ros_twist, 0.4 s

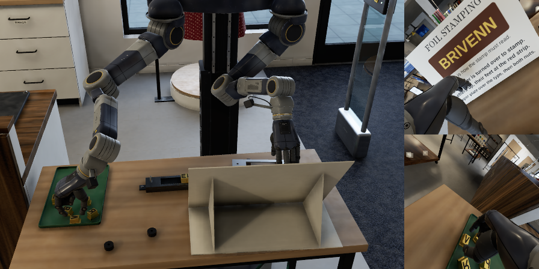R 572 -502 48, 0 0 -100, 2 -100 0, 19, tips 15 23 124, 15 70 126, 6 44 74, -10 41 66, -21 39 59. L 472 116 110, 0 -1 -100, -100 0 0, 96, tips 15 12 123, 21 -106 124, 4 -106 125, -13 -107 122, -28 -104 102. Base. Camera 1561 -200 927, -84 6 -54, 8 100 -1

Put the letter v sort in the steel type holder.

right_twist: {linear: {x: -0.002, y: 0.000, z: -0.030}, angular: {x: 0.00, y: 0.00, z: 0.00}}
right_gripper: {position: 0.019}
right_thumb: {thumb_x: 0.000, thumb_y: 0.000, thumb_z: 0.000}
right_index: {index_x: 0.000, index_y: 0.000, index_z: 0.000}
right_middle: {middle_x: 0.000, middle_y: 0.000, middle_z: 0.000}
right_ring: {ring_x: 0.000, ring_y: 0.000, ring_z: 0.000}
right_little: {little_x: 0.000, little_y: 0.000, little_z: 0.000}
left_twist: {linear: {x: 0.000, y: 0.000, z: 0.000}, angular: {x: 0.00, y: 0.00, z: 0.00}}
left_gripper: {position: 0.096}
left_thumb: {thumb_x: 0.000, thumb_y: 0.000, thumb_z: 0.000}
left_index: {index_x: 0.000, index_y: 0.000, index_z: 0.000}
left_middle: {middle_x: 0.000, middle_y: 0.000, middle_z: 0.000}
left_ring: {ring_x: 0.000, ring_y: 0.000, ring_z: 0.000}
left_little: {little_x: 0.000, little_y: 0.000, little_z: 0.000}
cmd_vel: {linear: {x: 0.000, y: 0.000}, angular: {z: 0.000}}
